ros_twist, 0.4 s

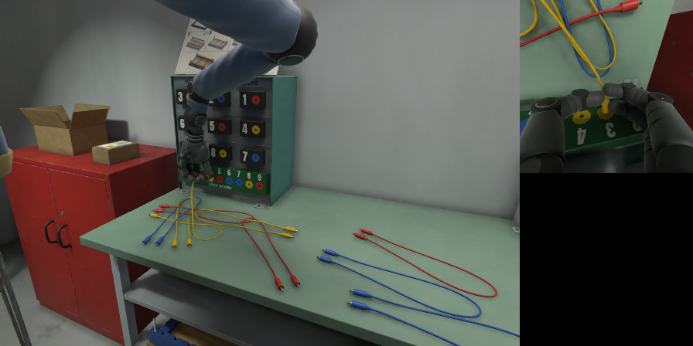R 851 73 77, 20 21 -96, 5 97 23, 0, tips 0 -14 159, 15 4 160, -15 13 161. Base. Camera -42 -608 464, 86 40 -31, 42 -91 1

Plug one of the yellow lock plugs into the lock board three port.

twist: {linear: {x: 0.032, y: 0.000, z: 0.006}, angular: {x: 0.00, y: 0.00, z: 0.00}}
gripper: {position: 0.000}
thumb: {thumb_x: 0.000, thumb_y: 0.000, thumb_z: 0.000}
index: {index_x: 0.000, index_y: 0.000, index_z: 0.000}
middle: {middle_x: 0.000, middle_y: 0.000, middle_z: 0.000}
cmd_vel: {linear: {x: 0.000, y: 0.000}, angular: {z: 0.000}}
